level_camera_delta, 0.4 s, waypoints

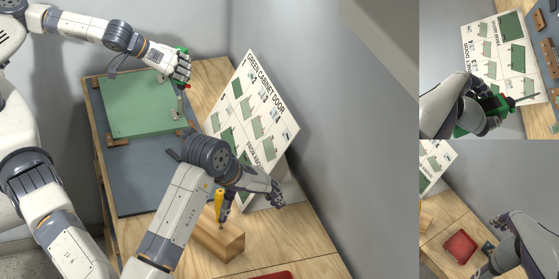R 73 982 1032, 0 100 0, 86 0 51, 96, tips 15 -12 123, 21 106 124, 4 106 125, -13 107 122, -28 104 102. L -95 1082 1703, 46 69 56, -76 -1 65, 36, tips 18 -20 124, 20 -71 126, 4 -70 125, -13 -68 122, -29 -66 109. Base. Camera 1328, 0 61 79, 100 0 0

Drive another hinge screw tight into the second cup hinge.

R500500500500500500500 L522542426500498500486t498468490i500519495m500508497r500503499l500501500 B500500500
